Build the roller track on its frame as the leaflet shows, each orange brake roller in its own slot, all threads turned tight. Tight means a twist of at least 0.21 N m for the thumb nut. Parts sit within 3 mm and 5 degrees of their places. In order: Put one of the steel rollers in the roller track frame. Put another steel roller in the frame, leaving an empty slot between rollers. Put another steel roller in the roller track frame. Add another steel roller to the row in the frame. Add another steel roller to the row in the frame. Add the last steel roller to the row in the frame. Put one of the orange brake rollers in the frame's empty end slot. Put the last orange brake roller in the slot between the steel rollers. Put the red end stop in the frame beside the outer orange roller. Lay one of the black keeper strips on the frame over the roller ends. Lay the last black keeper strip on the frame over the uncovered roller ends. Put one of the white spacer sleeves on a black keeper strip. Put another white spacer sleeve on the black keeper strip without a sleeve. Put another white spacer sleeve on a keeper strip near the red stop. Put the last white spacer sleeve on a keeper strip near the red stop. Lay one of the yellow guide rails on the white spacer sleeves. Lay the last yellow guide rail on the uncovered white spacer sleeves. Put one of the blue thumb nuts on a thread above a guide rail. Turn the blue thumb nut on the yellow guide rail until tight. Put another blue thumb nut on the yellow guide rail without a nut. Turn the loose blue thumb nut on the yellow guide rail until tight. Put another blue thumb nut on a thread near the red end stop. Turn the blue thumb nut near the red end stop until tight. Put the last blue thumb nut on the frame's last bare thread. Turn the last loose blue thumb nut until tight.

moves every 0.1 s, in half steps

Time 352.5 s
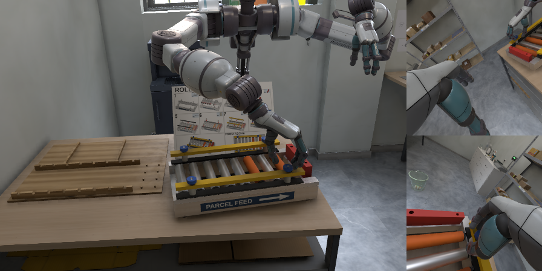C525 R561630484505600500591496458040t522531653i533585654m511597657e466557580 L654583580499600500496500600119t521514652i530370654m506370654e721585680

R478506430m498487497e559518486
R500506438m499488497
R527504467i498491499m500498500
R549502503m500501501
R553498537i500499500m500503501
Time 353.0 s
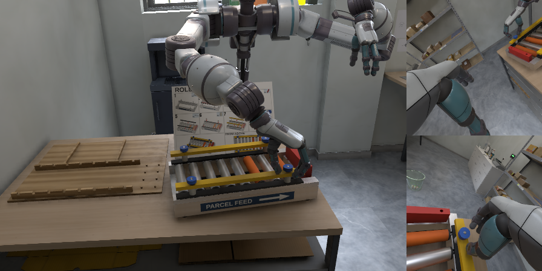C525 R563632473505600501590496457034t521530653i533584654m509584654e480560577 L653583579499600501496499600119t521514652i530370654m506370654e720585680

R535496556i500501500e460478506
R501500538t505504500e458484507
R474500507t507509499e473496506
R472500490t504507499
Rt501502500
